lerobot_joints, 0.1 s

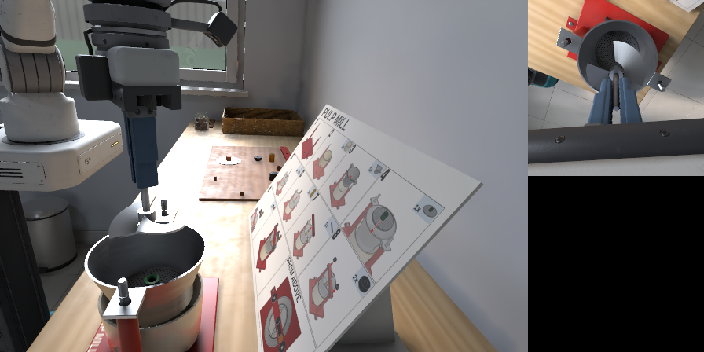R joints 49 33 90 0 57 -82, 437 -440 1085, 0 0 -100, 54 -84 0, 7. Torso joints 591. Base. Camera 541 -743 1202, 7 93 -36, 100 -5 6
{"j1.pos": 49.5, "j2.pos": 32.7, "j3.pos": 90.2, "j4.pos": 0.2, "j5.pos": 57.2, "j6.pos": -82.1, "grip.pos": 7, "t1.pos": 590.6, "forward.pos": 0.0, "left.pos": 0.0, "turn_left.pos": 0.0}

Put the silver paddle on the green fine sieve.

{"j1.pos": 49.6, "j2.pos": 34.3, "j3.pos": 91.2, "j4.pos": 0.3, "j5.pos": 54.5, "j6.pos": -82.2, "grip.pos": 0, "t1.pos": 590.6, "forward.pos": 0.0, "left.pos": 0.0, "turn_left.pos": 0.0}
